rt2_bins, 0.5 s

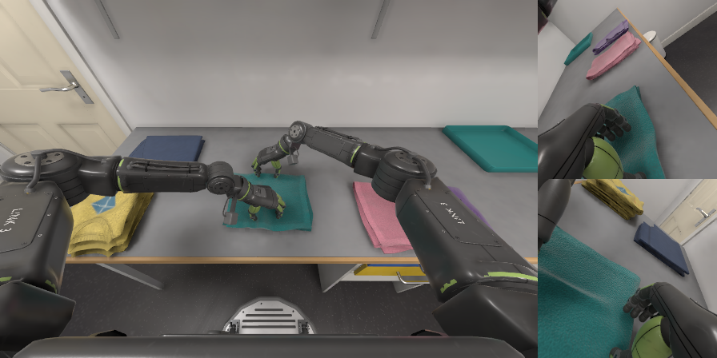R 582 7 833, 0 2 -100, 14 99 2, 51, tips 15 13 124, 21 80 125, 4 80 125, -13 81 122, -27 83 109. L 397 8 833, 1 -3 -100, -15 99 -3, 61, tips 15 -9 124, 21 -84 125, 3 -85 125, -13 -84 122, -27 -87 109. Base. Head 0 49. Camera 102 0 1355, 66 0 -75, 0 -100 0

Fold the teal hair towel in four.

0 128 128 122 128 128 128 118 128 128 128 128 128 128 128 128 128 128 128 128 128 128 128 128 128 122 128 128 128 94 128 128 128 128 128 128 128 128 128 128 128 128 128 128 128 128 128 128 128 128
